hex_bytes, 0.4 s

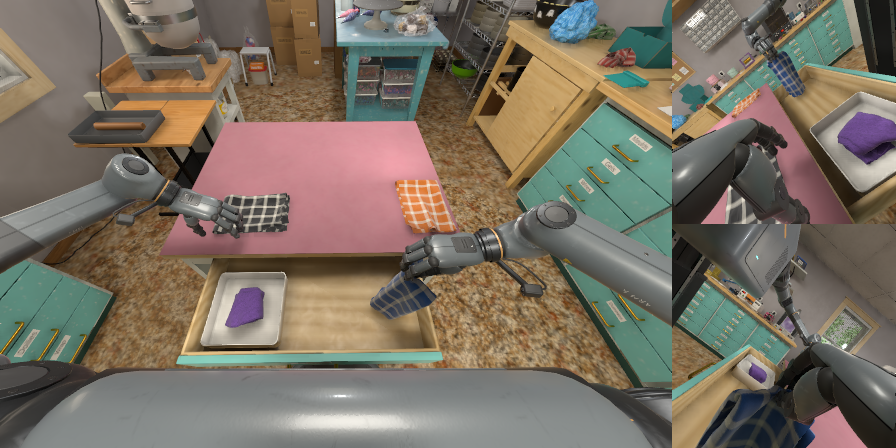R 168 457 195, -49 87 -2, -87 -49 -1, 0, tips 18 45 120, 25 60 125, 6 60 124, -13 53 121. L -322 513 342, 6 100 -1, -100 6 -1, 82, tips 17 2 124, 28 -96 125, 6 -96 125, -17 -96 121. Base. Head 0 54. Camera 695, 0 81 58, 100 0 0

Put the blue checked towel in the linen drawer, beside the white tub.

7F78D08F27E57EF7F3FFF800800800800800800800800800800800800800800800800800800241800800800800800800800800800800800800800800800800800
